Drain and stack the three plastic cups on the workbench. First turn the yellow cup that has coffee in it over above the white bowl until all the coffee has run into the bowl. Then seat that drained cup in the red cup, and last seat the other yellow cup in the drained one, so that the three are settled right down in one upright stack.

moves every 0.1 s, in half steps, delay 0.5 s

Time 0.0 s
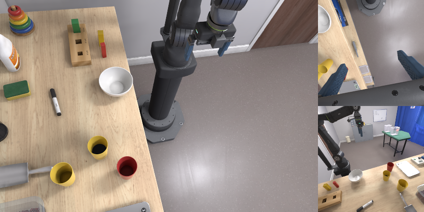C562 R554653379500600500597500525110

hold
R495504497498496501500
R487510490498490504490
R470522481495480510500
R451534468490468516500
R435546458490456522500
R425556449491448529500
R422556446492446531500
R418558444493446535500
R416558445496446538500
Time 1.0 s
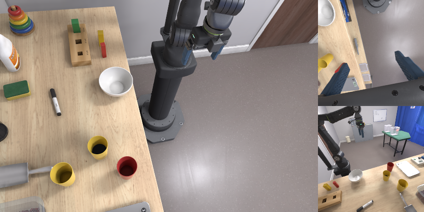C562 R547657374494600495592508538100

R418558444498446538500
R420556447501450538500
R419560445504450541500
R421560444505450543500
R421562444508452546500
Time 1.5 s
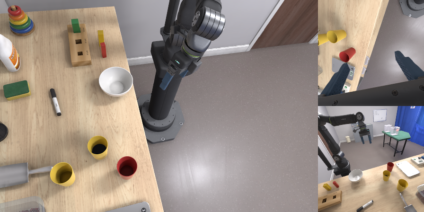C562 R526673360471594481556533576100

R425560449511456546500
R425560449512458548500
R422562448513458549500
R425564449516462549500
R431562453518466548500
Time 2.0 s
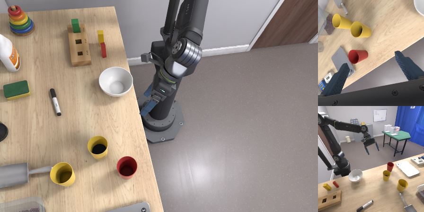C562 R504689345450580467502540592100

R442554460516472544500
R457542468513478534500
R475528480508486522500
R485516489503494513500
R495506497501498504500
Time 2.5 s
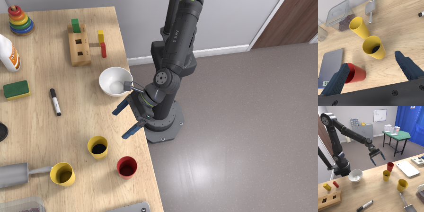C562 R484705332433560455455516588100

hold
hold
R499502498
R490512495
R481526490
